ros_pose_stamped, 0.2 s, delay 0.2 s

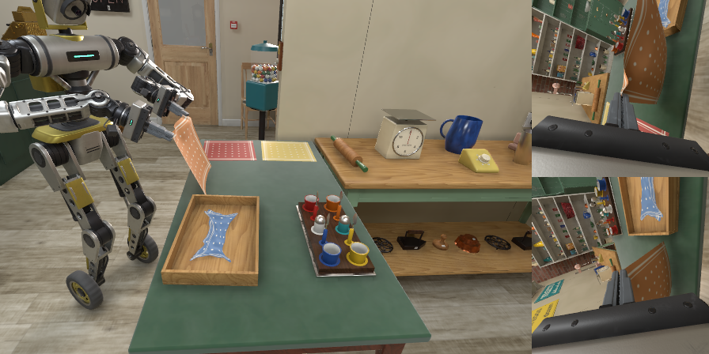R 552 -75 232, 78 44 -44, -39 -21 -90, 1. L 433 132 231, 91 8 -41, -39 -21 -90, 2. Base. Camera 1186 -693 543, -39 80 -46, 89 46 4
right_pose: {position: {x: 0.5518, y: -0.0748, z: 0.2319}, orientation: {x: -0.731, y: 0.431, z: -0.264, w: 0.458}}
right_gripper: {position: 0.0015}
left_pose: {position: {x: 0.4331, y: 0.1320, z: 0.2306}, orientation: {x: -0.668, y: 0.511, z: -0.400, w: 0.366}}
left_gripper: {position: 0.0015}
base: {forward: 0.0000, left: 0.0000, turn_left: 0.000}

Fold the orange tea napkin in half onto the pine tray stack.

right_pose: {position: {x: 0.5433, y: -0.1019, z: 0.2744}, orientation: {x: -0.714, y: 0.432, z: -0.283, w: 0.472}}
right_gripper: {position: 0.0027}
left_pose: {position: {x: 0.4298, y: 0.1081, z: 0.2732}, orientation: {x: -0.646, y: 0.514, z: -0.415, w: 0.382}}
left_gripper: {position: 0.0004}
base: {forward: 0.0002, left: 0.0000, turn_left: 0.000}
